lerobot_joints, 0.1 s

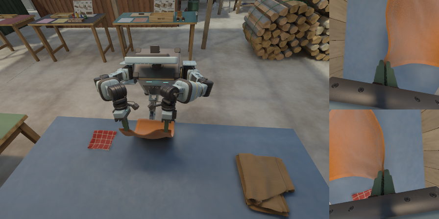R joints 141 16 -80 60 -91 94 -46, 669 -102 1099, 34 10 -93, 94 0 34, 3. L joints 140 17 -77 63 85 -96 -45, 664 109 1097, 35 -7 -93, -94 1 -35, 2. Torso joints 330. Base. Camera 1131 164 1736, -69 -8 -72, -8 100 -4
{"right_j1.pos": 141.5, "right_j2.pos": 15.5, "right_j3.pos": -80.5, "right_j4.pos": 59.8, "right_j5.pos": -91.2, "right_j6.pos": 93.6, "right_j7.pos": -46.0, "right_grip.pos": 3, "left_j1.pos": 139.7, "left_j2.pos": 16.5, "left_j3.pos": -77.0, "left_j4.pos": 62.7, "left_j5.pos": 84.7, "left_j6.pos": -96.4, "left_j7.pos": -44.8, "left_grip.pos": 2, "t1.pos": 330.0, "forward.pos": 0.0, "left.pos": 0.0, "turn_left.pos": 0.0}

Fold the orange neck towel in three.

{"right_j1.pos": 141.5, "right_j2.pos": 15.3, "right_j3.pos": -80.5, "right_j4.pos": 59.4, "right_j5.pos": -91.2, "right_j6.pos": 93.6, "right_j7.pos": -46.2, "right_grip.pos": 5, "left_j1.pos": 139.8, "left_j2.pos": 16.4, "left_j3.pos": -77.0, "left_j4.pos": 62.6, "left_j5.pos": 84.6, "left_j6.pos": -96.3, "left_j7.pos": -44.9, "left_grip.pos": 0, "t1.pos": 330.0, "forward.pos": -0.2, "left.pos": 0.0, "turn_left.pos": 0.0}
